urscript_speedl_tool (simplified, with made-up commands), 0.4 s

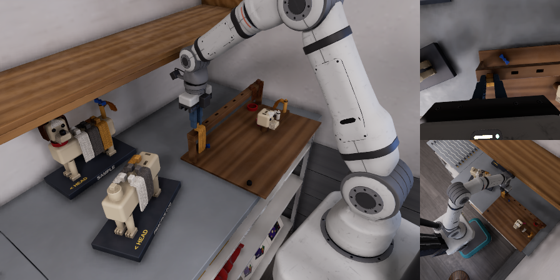R -57 543 827, -3 100 3, 57 0 82, 16. Base. Camera 699, -1 60 80, 100 2 0

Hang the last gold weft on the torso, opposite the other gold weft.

speedl(in_tool([-0.032, -0.108, -0.027, 0.00, -0.04, -0.14]), a=5)
rq_move(237)
set_base([0.000, 0.000, 0.000])
